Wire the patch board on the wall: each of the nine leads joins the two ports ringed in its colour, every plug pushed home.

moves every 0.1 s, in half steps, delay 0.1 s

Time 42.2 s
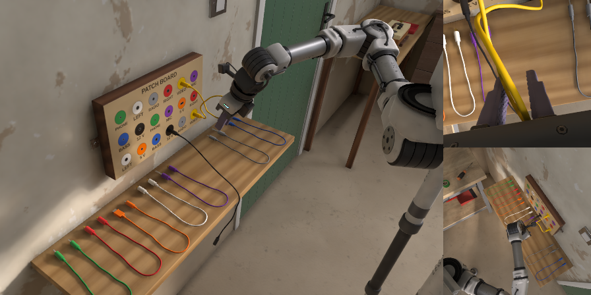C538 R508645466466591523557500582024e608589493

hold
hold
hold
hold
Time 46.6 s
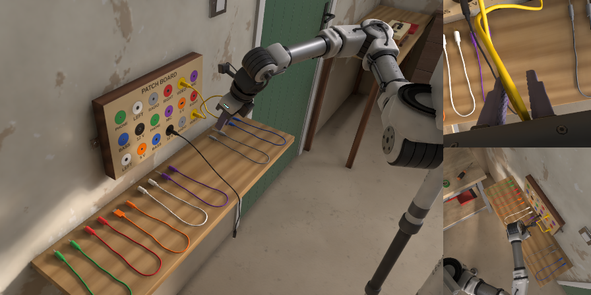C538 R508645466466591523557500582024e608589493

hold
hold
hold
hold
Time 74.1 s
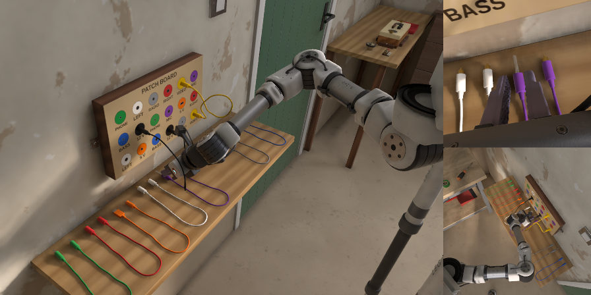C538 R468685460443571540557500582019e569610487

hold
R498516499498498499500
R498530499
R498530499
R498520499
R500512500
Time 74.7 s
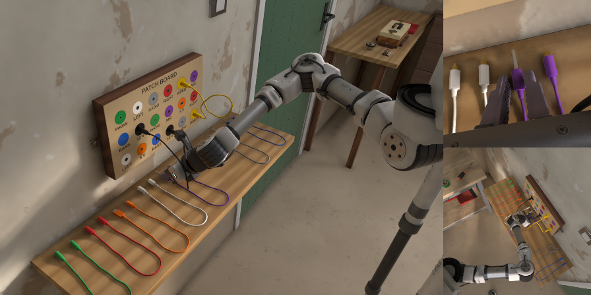C538 R467689460443572539557500582019e568612486

hold
hold
R500502500499500497481
hold
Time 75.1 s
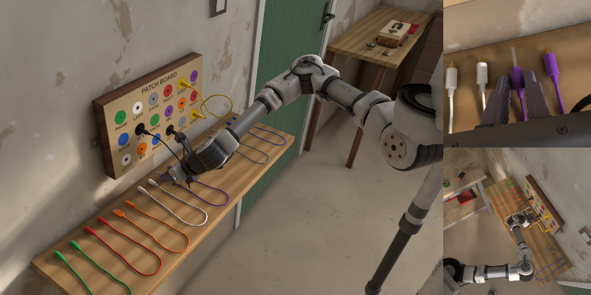C538 R467691460442572539557500582019e568613486

R500502500500500500500
hold
hold
hold
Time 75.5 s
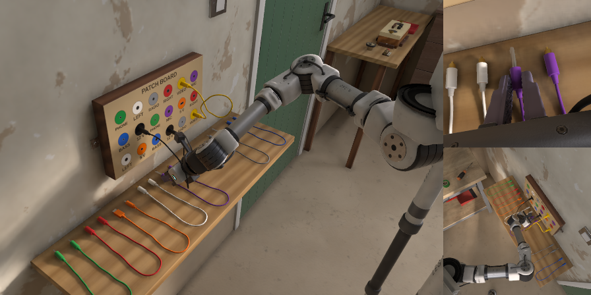C538 R467691460443572539557500582013e568613486

R500498500
R500486500
R500472500
R500466500
R500468500
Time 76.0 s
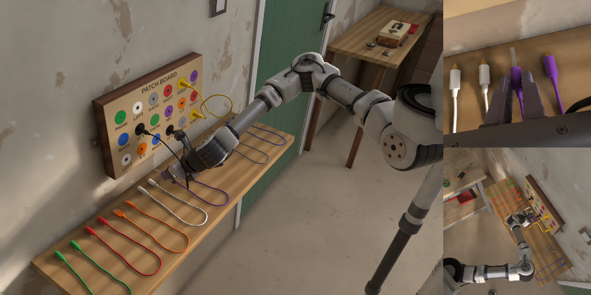C538 R467688460443572539557500582013e568611486

R500480500
hold
hold
hold
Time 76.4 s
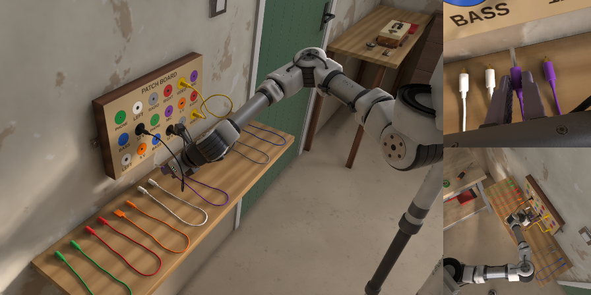C538 R467683459443572539557500582013e569608487

hold
R505470498
R511438494
R515412491
R518398489e525438503
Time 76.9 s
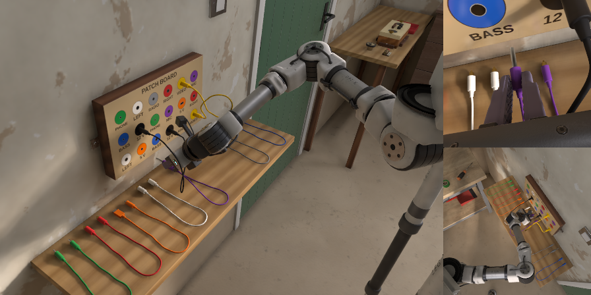C538 R469675459443572539557500582013e570604487

R524390491e532434502
R525386494e538432500
R529386498e543434498
R532390502e547460504
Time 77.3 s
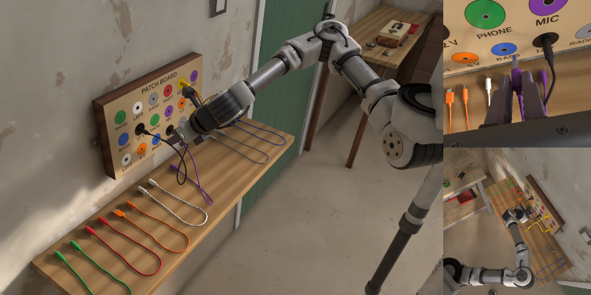C538 R474650457443572539556500583013e577589487

R536394508e551480508
R543400516e558478507
R553408529e569490512
R561422544e580510517
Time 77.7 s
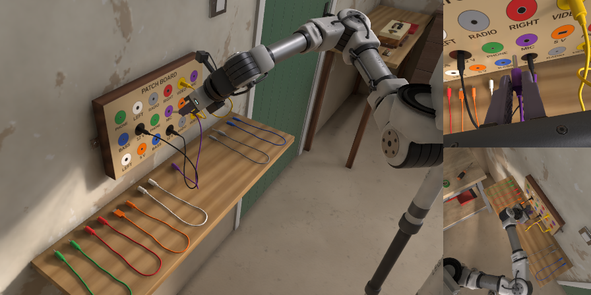C538 R484627459443572539556500583013e589582489

R570450563e596520516
R572476579e605524511
R553506590501502503500
R529528595503502503500
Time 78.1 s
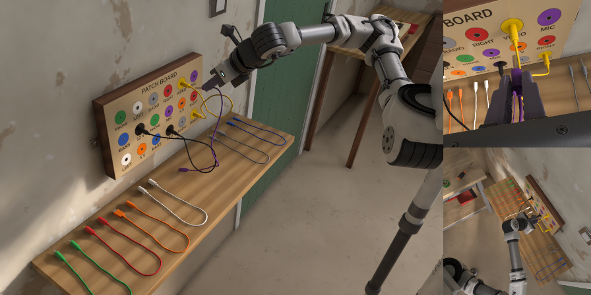C538 R498618474442572539556500583013e609585492

R500530581
R482518558502500501500
R484508530
hold
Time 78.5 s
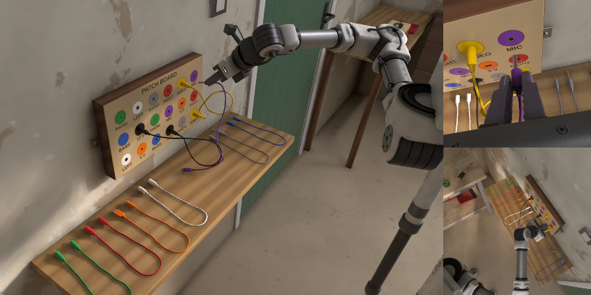C538 R498623489442571540557500582013e618592493

hold
hold
R498500499503500503500
R498500499505500509500
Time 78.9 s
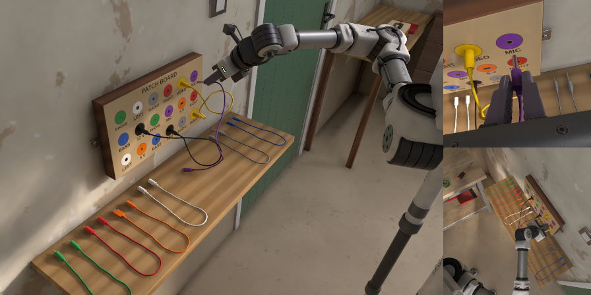C538 R498623490441570541557500582013e618592493

R499500497508500512500
R501498498510500516500
R500498500512500517500
R500500500510500516500
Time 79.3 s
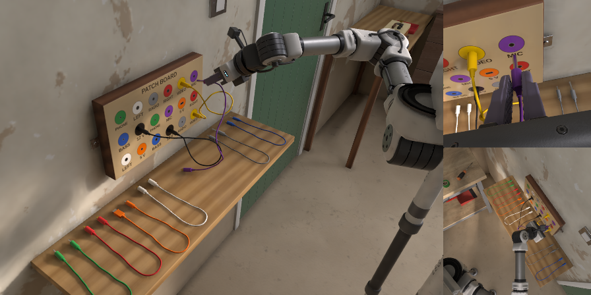C538 R498623490435561545557500582013e620595493

R499500497508500512500
R501500498505500509500
R501502498
hold
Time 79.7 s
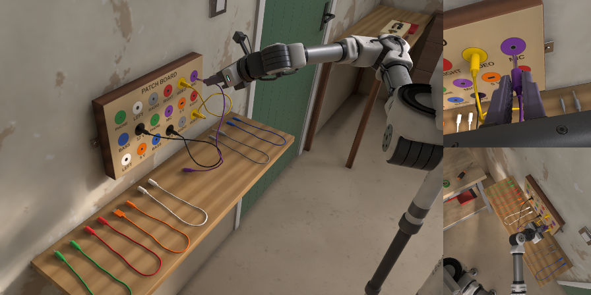C538 R498623489430553548557501582013e623598494

hold
hold
R499500502
R497500507
R494500508
